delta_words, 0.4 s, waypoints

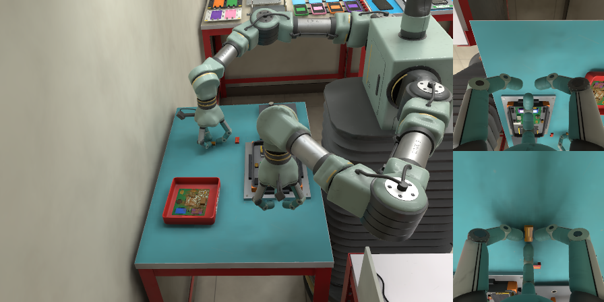R -118 819 1089, 0 100 0, 55 0 84, 22, tips 0 -19 132, 17 9 132, -17 10 133. L 63 731 707, 0 100 0, -89 0 -45, 22, tips 0 20 132, 16 -10 133, -16 -10 133. Base. Camera 825, -5 62 78, 100 9 0

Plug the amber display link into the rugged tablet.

R down 2 tipaway 0 open 1i500500500m500500500 L right 0 open 1t500500499i501500500m500500500 B500500500
